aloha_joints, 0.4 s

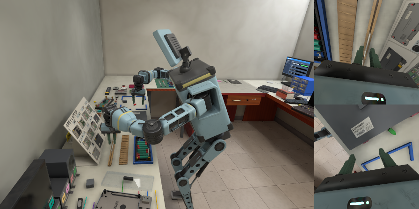R joints 102 67 -79 124 84 -91 -18, 412 -308 907, 0 1 -100, 96 -27 0, 71. L joints 95 32 -70 82 71 -96 -43, 575 203 858, 0 1 -100, 100 1 0, 19. Torso joints 411. Base. Camera 418 1198 1530, -10 -92 -39, -99 10 4
[1.663, 0.557, -1.227, 1.435, 1.242, -1.674, -0.756, 0.17, 1.786, 1.171, -1.383, 2.161, 1.474, -1.587, -0.316, 0.64, 0.411, 0.000, 0.000, 0.000]

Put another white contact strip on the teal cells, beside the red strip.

[1.630, 0.554, -1.237, 1.416, 1.217, -1.636, -0.769, 0.15, 1.785, 1.171, -1.383, 2.161, 1.474, -1.587, -0.316, 0.64, 0.411, 0.000, 0.000, 0.000]
